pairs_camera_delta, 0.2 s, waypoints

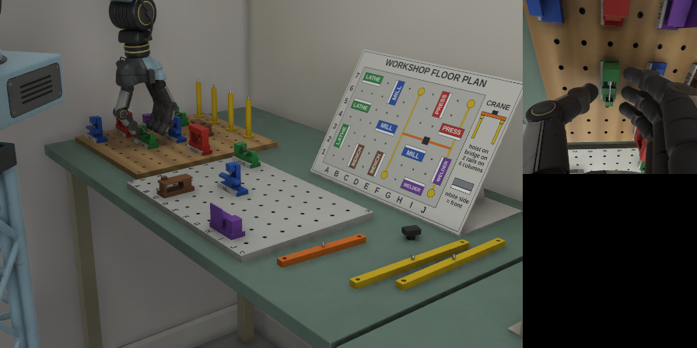R -284 -118 1721, 5 92 39, 80 -26 53, 33, tips 0 -29 176, 30 27 178, 0 27 178, -30 27 178. Camera 539, 0 -94 -35

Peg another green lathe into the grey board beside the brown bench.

position x=+0 y=+12 z=+5 rotation rx=+0.1 ry=+0.0 rz=+0.0 grip=-9 thumb thumb_x=+0 thumb_y=+4 thumb_z=+0 index index_x=+0 index_y=-4 index_z=+0 middle middle_x=+0 middle_y=-5 middle_z=+0 ring ring_x=+0 ring_y=-6 ring_z=+0
